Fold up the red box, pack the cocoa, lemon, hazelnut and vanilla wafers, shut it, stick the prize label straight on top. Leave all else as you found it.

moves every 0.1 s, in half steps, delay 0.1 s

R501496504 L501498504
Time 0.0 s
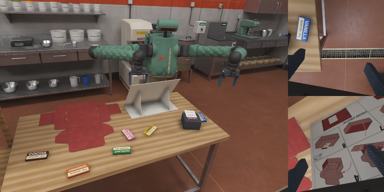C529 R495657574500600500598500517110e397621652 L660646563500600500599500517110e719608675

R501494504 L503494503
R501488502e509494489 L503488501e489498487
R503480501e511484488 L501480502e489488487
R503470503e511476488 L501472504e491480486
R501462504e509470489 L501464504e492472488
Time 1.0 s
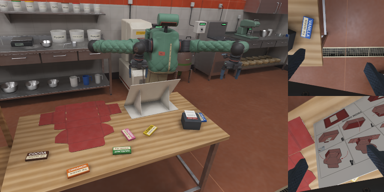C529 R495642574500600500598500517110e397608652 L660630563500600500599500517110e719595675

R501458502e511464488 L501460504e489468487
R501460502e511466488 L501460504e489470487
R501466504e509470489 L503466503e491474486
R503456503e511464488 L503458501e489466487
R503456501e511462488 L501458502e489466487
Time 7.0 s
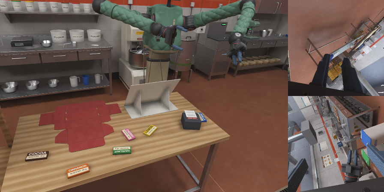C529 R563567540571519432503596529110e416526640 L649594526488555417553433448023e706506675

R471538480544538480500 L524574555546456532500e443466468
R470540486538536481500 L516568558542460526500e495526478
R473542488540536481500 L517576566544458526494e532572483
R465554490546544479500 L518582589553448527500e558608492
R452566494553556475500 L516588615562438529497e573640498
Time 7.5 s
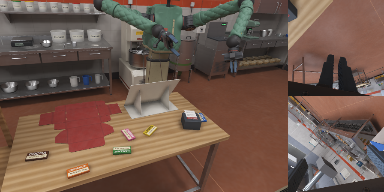C529 R553579535549537421537573557110e420522639 L654615543500584446588474459010e709512675

R441576506553562475500 L509580632567436525500e556628497
R436576516552564477500 L501564634567438520495e527588491
R431574528548568480500 L493542616557450513500e506552487
R428572538545570483500 L491522585540466506500
R427568548542572487500e524512478 L492506549521482502500
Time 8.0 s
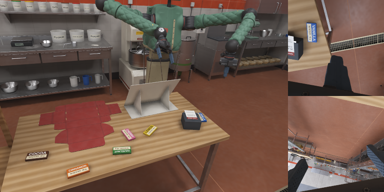C529 R536601540511567427583534544110e422523637 L655631574500600496600500502000e719531678

R430562556537572490500e524512478 L497498516508494499500
R431556566534572495500e525508479
R432548576534572500500e526506481
R433536585530574507500e526502481
R434528590527574512500e527506479
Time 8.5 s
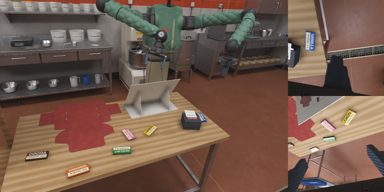C529 R520615556477585453597523496110e424524635 L655631576500600500600500504000e719531677

R436516594524572517500e527502481
R438506595521570520500e528498483
R443492596517566526500e532496481
R448482594516560531500e530494482
R460478578512548530500
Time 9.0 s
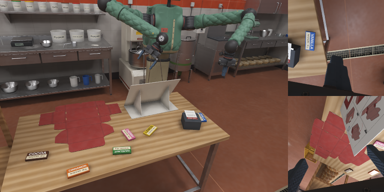C529 R502617583441581499567548443110e428522633 L655631576500600500600500504000e719530677

R473480555507534523500
R486488530504518513500 L501498502
hold
hold
hold
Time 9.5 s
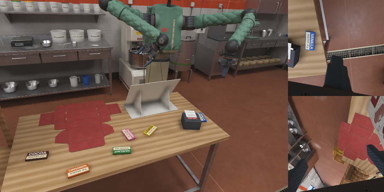C529 R498614591434574512551557435110e429521633 L655631576500600500600500504000e719531677

hold
hold
R499496504 L499496504
R500496506 L499494504
R499496504 L499494504
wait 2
R532502475499500503500
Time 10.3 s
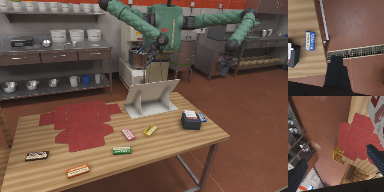C529 R498614591434574512551557435110e429521633 L655631576500600500600500504000e719530677

R563508446497500505500e596506444
R578510435498500507500
R582510434498500507500
R579510437496500506500
R571506439496500506500e606520456
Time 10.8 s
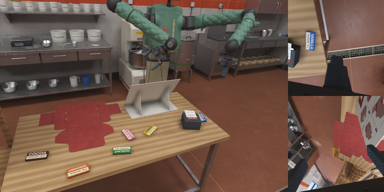C529 R516617576430570512548558434110e453523620 L655631576500600500600500504000e719531677

R561504447496500506500
R548504459
R533504473498498501500
R517502482498498501500
R506500492
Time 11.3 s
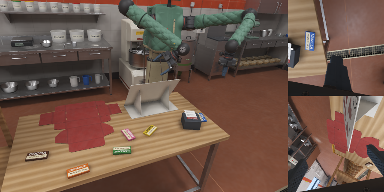C529 R530619564427568510546558433110e469526614 L655631576500600500600500504000e719530678

hold
hold
hold
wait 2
R496498501
hold
